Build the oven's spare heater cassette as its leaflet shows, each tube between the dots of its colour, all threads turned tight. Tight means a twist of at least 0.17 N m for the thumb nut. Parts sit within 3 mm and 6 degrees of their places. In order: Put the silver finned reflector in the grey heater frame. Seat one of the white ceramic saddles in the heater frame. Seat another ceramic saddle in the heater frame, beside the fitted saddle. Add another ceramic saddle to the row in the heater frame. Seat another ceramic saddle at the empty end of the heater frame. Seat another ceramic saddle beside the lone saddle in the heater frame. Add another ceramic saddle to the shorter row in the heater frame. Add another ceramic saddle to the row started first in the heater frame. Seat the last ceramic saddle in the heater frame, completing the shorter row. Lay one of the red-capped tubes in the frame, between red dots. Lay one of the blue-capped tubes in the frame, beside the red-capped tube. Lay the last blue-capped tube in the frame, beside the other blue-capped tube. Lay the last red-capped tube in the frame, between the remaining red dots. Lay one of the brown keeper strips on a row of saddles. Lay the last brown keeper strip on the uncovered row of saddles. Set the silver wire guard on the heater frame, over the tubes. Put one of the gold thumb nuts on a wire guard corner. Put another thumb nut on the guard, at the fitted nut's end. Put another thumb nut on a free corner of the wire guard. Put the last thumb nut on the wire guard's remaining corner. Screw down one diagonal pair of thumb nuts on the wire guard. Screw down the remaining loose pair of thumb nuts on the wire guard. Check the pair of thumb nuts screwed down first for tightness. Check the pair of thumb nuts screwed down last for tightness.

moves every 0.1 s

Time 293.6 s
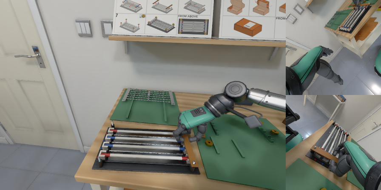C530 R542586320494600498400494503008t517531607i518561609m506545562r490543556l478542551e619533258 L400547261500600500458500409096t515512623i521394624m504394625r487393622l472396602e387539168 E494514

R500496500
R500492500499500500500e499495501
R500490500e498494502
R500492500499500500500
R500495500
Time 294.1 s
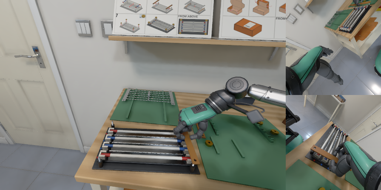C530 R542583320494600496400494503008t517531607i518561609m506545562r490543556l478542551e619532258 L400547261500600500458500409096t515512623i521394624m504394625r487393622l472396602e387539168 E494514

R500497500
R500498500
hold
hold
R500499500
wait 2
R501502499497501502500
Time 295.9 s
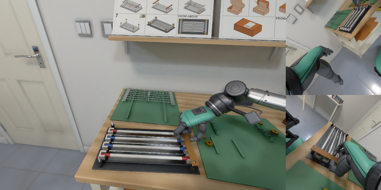C530 R542585320491599491401491505008t517531607i518561609m506545562r490543556l478542551e619533258 L400547261500600500458500409096t515512623i521394624m504394625r487393622l472396602e387539168 E494514

R500490500
R500492500499500500500
R500495500
R500496500
hold
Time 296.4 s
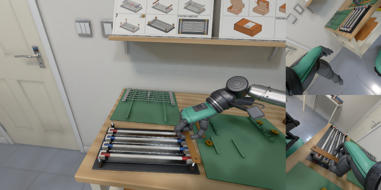C530 R542582320491599490401491505008t517531607i518561609m506545562r490543556l478542551e619533259 L400547261500600500458500409096t515512623i521394624m504394625r487393622l472396602e387539168 E494514

hold
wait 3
R500502500500500503500
R500505501501501505500
R501506501501501504500
R500506500501500502500
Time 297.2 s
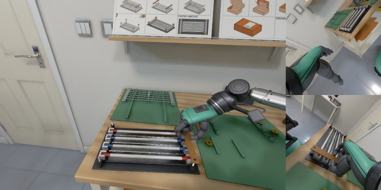C530 R542584320486599491401486506008t517531607i518561609m506545562r490543556l478542551e619534257 L400547261500600500458500409096t515512623i521394624m504394625r487393622l472396602e387539168 E494514

R500506499
R500506499
hold
R500501500
hold
hold
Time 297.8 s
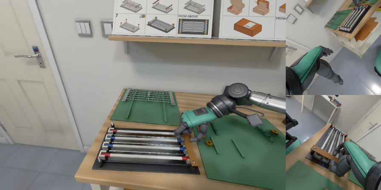C530 R542586320485599492401486506008t517531607i518561609m506545562r490543556l478542551e620535257 L400547261500600500458500409096t515512623i521394624m504394625r487393622l472396602e387539168 E494514

R500503500499500499500t499505497
R500506500498500499500
R500508500
R500508500t499503498i501493497
R500505499t500501499i501498499
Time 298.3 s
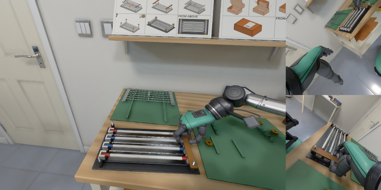C530 R542589320486599490401487506008t517531607i518561609m506545562r490543556l478542551e619535258 L400547261500600500458500409096t515512623i521394624m504394625r487393622l472396602e387539168 E494514

R500502499t500499500i500501500
Rt500498500
Rt500497501i499502500
Rt500497500i499503500
Rt500494501i499508500m500499502r500499501l500499501
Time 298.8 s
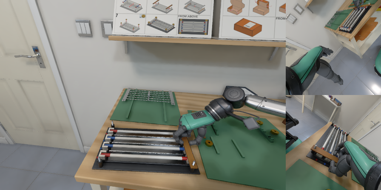C530 R542590320486599490401487506011t516528607i517564609m506545562r490543556l478542551e619535258 L400547261500600500458500409096t515512623i521394624m504394625r487393622l472396602e387539168 E494514

Rt500497499i499506499m500499505r500500503
Ri500503499m500499506r500498506l501498505
Rm500500506r500499503l501499503
Rm500500506r500497504l501499506
Rt501500500m500499505r500499505
